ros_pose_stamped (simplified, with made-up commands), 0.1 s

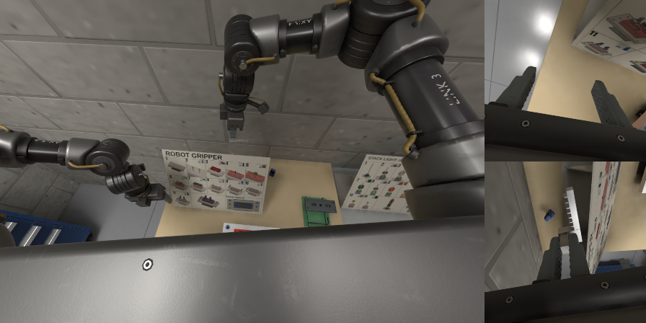R 513 7 337, -1 12 -99, -100 -2 1, 11. L 342 317 148, -1 0 -100, 0 -100 0, 76. Base. Camera 128 -4 793, 50 -3 -86, -6 -100 0
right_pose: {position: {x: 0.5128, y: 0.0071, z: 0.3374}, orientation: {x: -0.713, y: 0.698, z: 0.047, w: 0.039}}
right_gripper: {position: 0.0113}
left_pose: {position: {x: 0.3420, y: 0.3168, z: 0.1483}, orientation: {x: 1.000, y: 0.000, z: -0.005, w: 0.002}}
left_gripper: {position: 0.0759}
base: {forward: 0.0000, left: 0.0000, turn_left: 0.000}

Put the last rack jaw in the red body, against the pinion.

right_pose: {position: {x: 0.5049, y: 0.0068, z: 0.3412}, orientation: {x: -0.713, y: 0.698, z: 0.044, w: 0.041}}
right_gripper: {position: 0.0003}
left_pose: {position: {x: 0.3359, y: 0.3168, z: 0.1505}, orientation: {x: 1.000, y: 0.000, z: -0.001, w: 0.002}}
base: {forward: -0.0447, left: 0.0000, turn_left: 0.000}
